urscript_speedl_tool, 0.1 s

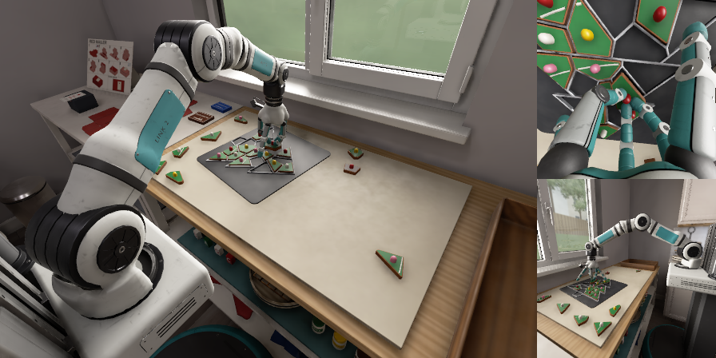R -23 546 886, -8 100 1, 99 8 -12, 10, tips 0 -13 147, 103 -33 137, 8 11 147, -8 11 146, -102 -33 138. Base. Camera 613, -5 63 77, 100 7 0

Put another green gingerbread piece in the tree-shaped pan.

speedl(in_tool([-0.009, 0.001, 0.031, -0.11, 0.03, -0.09]), a=5)
rq_move(255)
set_thumb([0.000, 0.000, 0.000])
set_index([0.000, 0.000, 0.000])
set_middle([-0.002, -0.012, -0.005])
set_ring([0.000, 0.000, 0.000])
set_little([0.000, 0.000, 0.000])
set_base([0.000, 0.000, 0.00])
